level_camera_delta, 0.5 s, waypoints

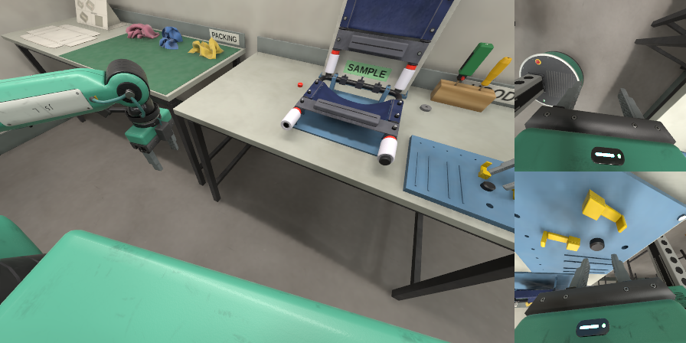R 674 429 324, -58 82 1, 1 1 -100, 42. L -258 399 382, 0 100 0, 27 0 96, 72. Base. Head 15 51. Camera 1293, 0 78 63, 100 0 0

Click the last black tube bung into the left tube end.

R502530502500500500500 L500500500501500500500
